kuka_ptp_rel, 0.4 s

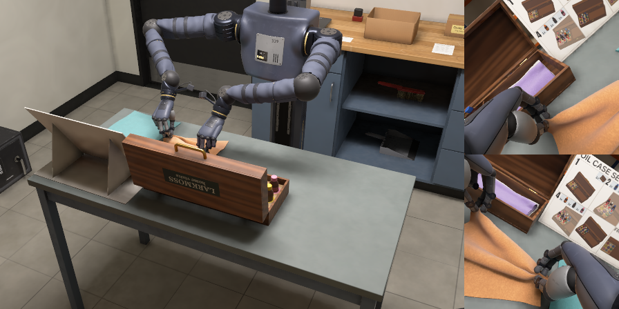R joints 73 74 -100 122 -143 42 -109, 477 -262 841, 2 18 -98, 100 7 4, 2, tips 16 41 122, 24 58 124, 7 58 124, -10 43 56, -22 42 51. L joints 85 12 -106 99 43 -70 96, 526 -61 855, 1 -5 -100, -99 11 -2, 0, tips 16 -42 122, 24 -56 125, 5 -54 124, -10 -43 56, -22 -41 51. Torso joints 669. Base. Camera 1839 814 1885, -72 -42 -56, -49 87 -1

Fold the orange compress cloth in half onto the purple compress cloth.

R: PTP_REL {A1 -0.05, A2 -0.04, A3 -0.01, A4 -0.04, A5 -0.07, A6 -0.03, A7 0.05}
R: GRIP(0.0)
L: PTP_REL {A1 -1.26, A2 -0.50, A3 -1.72, A4 -0.98, A5 -1.77, A6 1.30, A7 1.35}
